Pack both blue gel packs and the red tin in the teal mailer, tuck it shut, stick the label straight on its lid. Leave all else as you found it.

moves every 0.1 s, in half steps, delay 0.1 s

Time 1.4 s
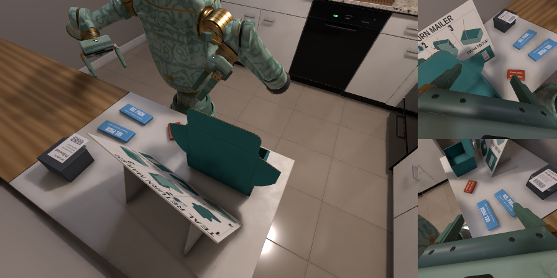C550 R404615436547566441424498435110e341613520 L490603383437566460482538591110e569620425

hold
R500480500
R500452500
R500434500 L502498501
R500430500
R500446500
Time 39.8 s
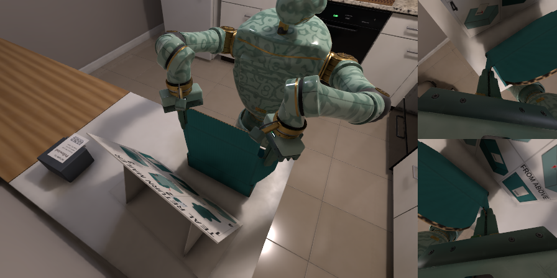C550 R484618364504600491405501469002e468589436 L539619331490599498475500597002e607591358

R511500502499538502500 L497496513501462498500
R511500502499538502500 L497498510501462498500
R511500502499538502500 L497498510503462500500
R511500499499538502500 L495498512503462500500e495490503
R511498499499540502500 L495496512503462497500e492490506
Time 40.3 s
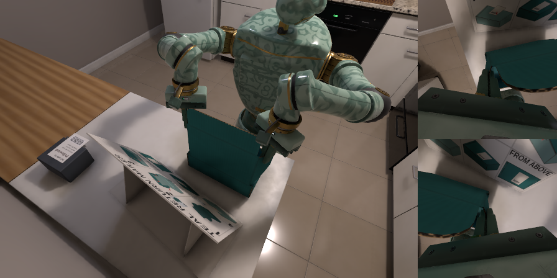C550 R487618364501600490400501504002e468590435 L538619333491599494443500582002e607591358

R513500500497538503500e501498498 L497498513500462500500e497498503
R515502505492536506500e492502506 L498500517493464505500e513504498
R518502510486534507500e485508511 L502500523489466509500e522506493
R518504513484534507500e483508514 L503502524488468511500
R520508517479528509500e477508520 L506506526483474514500
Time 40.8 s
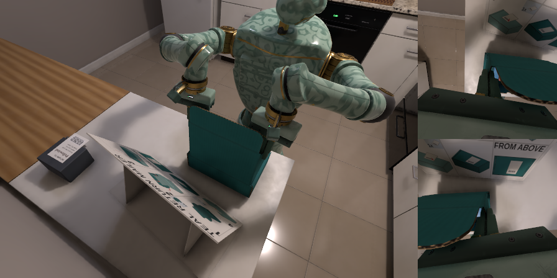C550 R490619366494599485408500538002e467590436 L538619336490598484419501558002e609591357

R523510522474522512500 L509510529477480517500e543514490
R525514526469516515500e471514528 L512512532473486519500e545516491
R523516528469510515500e472510529 L514514533470490519500e541518493
R523522528469504515500e474504530 L514518533472496518500e541510495
R522524530469500518500e480496530 L512522532470500516500e539500497
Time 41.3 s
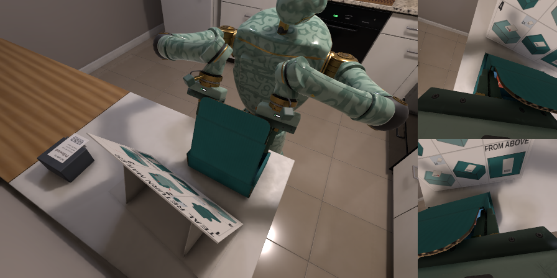C550 R495622372478590462416502554002e460594443 L541623344478589460410498544002e620596355

R521526528467498520500e484488528 L514524530467502517500e537492500
R521528528469496521500e492480522 L515526529467502517500e529484503
R520530525469496521500e498476514 L512528526467500517500e521480503
R519532524467496520500e506470505 L508528525469500515500e506462508
R514524517475496513500e508472499 L506522518475502510500e500452513
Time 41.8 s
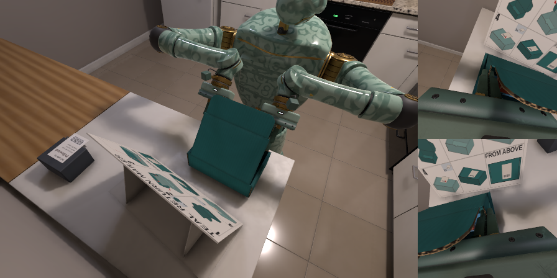C550 R499630379463568437416504554002e456590450 L545630350465568436411496545002e630594355

R511510509 L501510511
L499502504
hold
R506502500500496500500 L496498502498502499532
L499498502498500499500
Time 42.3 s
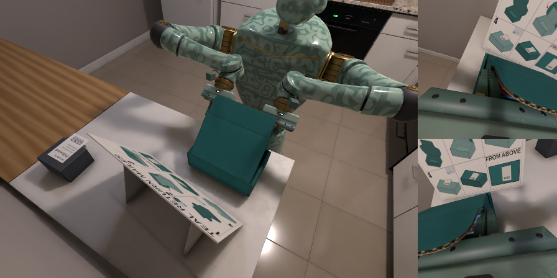C550 R499632380460562432416504554002e457586450 L546633352462561431411495545002e630588356

hold
L508488512500500500500e503472508
L521472531e507448516
Re499504502 L532472527509502502500e538466514
L541486504522504508500e580512505
